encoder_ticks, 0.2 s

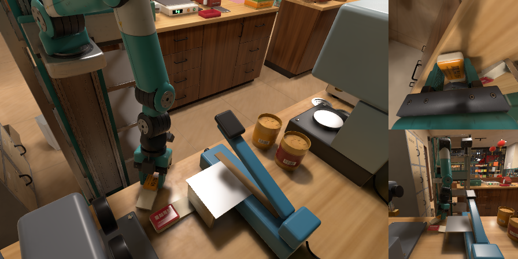R joints -16 61 113 13 -1 61, 646 -44 27, 18 -19 -97, 72 70 0, 43. Torso joints 876. Camera 1020 -190 588, -59 45 -67, 57 82 5
1866,2747,3328,2200,2037,2745,43,876

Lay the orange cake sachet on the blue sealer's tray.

1870,2664,3356,2193,2087,2719,39,876
